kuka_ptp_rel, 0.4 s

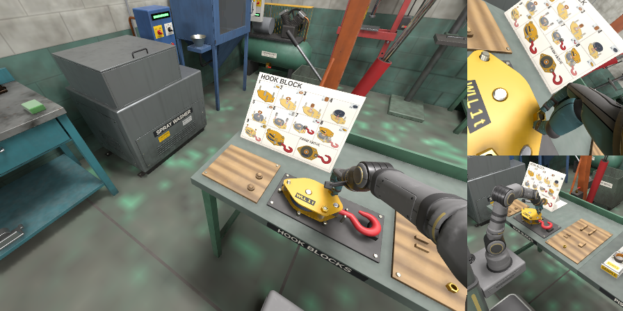R joints 23 14 41 110 -15 24 6, 506 136 62, -2 -1 -100, 94 33 -2, 6, tips 11 26 104, 14 51 106, 5 37 55. Torso joints 484. Base. Camera 9 203 590, 61 38 -69, 53 -85 0

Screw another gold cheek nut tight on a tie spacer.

PTP_REL {A1 -23.27, A2 5.74, A3 -13.00, A4 -8.82, A5 -23.37, A6 27.65, A7 60.02}
GRIP(0.0)
SET_middle({middle_x 0.0, middle_y 1.0, middle_z -0.7})
